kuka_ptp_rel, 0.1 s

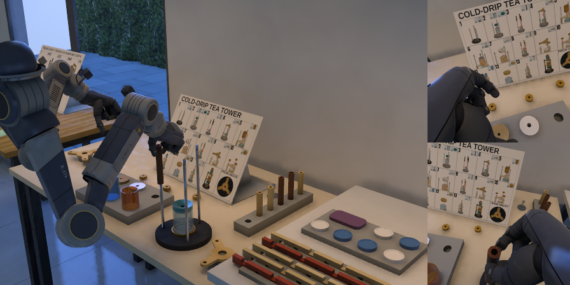R joints 65 32 -62 119 48 -83 31, 451 -156 257, 1 49 -87, 100 2 2, 5, tips 17 31 124, 17 57 125, 6 45 63, -11 43 56, -22 42 51. L joints -59 47 81 123 -16 -95 -16, 461 158 247, 11 -41 -91, -97 -26 0, 45, tips 15 -6 124, 15 -87 126, 6 -43 74, -10 -40 66, -21 -39 60. Torso joints 586. Base. Camera -213 -1317 772, 55 76 -35, 80 -59 -2

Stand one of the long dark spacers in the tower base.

R: PTP_REL {A1 2.74, A2 -3.69, A3 -2.34, A4 -1.21, A5 -1.89, A6 1.67, A7 -3.74}
R: GRIP(0.0)
L: GRIP(44.9)
